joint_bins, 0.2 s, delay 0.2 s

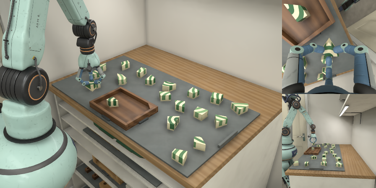R joints -24 15 131 -3 29 -91, 326 147 969, 0 1 -100, -45 89 1, 26, tips 0 -21 132, 18 10 132, -18 10 132. Torso joints 313. Base. Camera -277 -825 1592, 58 63 -52, 72 -69 -3

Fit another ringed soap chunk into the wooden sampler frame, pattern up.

159 125 132 133 126 97 20 128 129 127 127 128 128 128 128 128 128 128 128 128
